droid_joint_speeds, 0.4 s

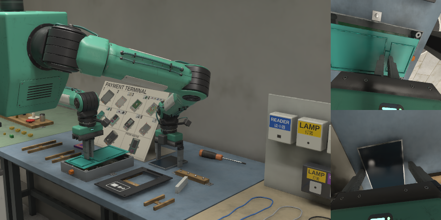R joints 72 30 -106 84 -105 64 -118, 596 -153 15, 0 0 -100, -2 -100 0, 110. L joints 52 21 -94 120 50 -94 10, 326 9 66, 0 1 -100, -100 -1 0, 10. Torso joints 784. Base. Camera -654 -1344 638, 70 68 -23, 70 -72 0

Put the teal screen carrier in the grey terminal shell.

[0.00, 0.00, 0.00, 0.00, 0.00, 0.00, 0.00, 0.00, 0.00, 0.01, 0.00, 0.00, -0.01, 0.01, 0.00, 1.00, 0.000, 0.000, 0.000, 0.000]
